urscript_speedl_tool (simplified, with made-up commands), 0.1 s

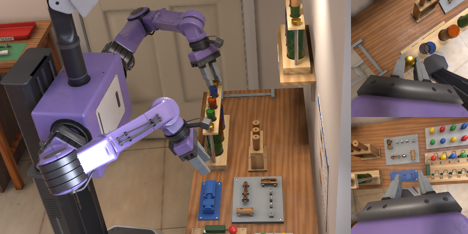R -64 1092 1228, 42 91 -1, -3 0 -100, 44. L -14 1106 1661, 24 92 -30, -78 0 -62, 26. Base. Camera 1288, -8 60 80, 99 13 0

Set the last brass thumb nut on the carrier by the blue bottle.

right: speedl(in_tool([0.000, 0.000, 0.000, 0.00, 0.00, 0.00]), a=5)
right: rq_move(137)
left: speedl(in_tool([0.000, 0.000, 0.000, 0.00, 0.00, 0.00]), a=5)
left: rq_move(144)
set_base([0.000, 0.000, 0.00])
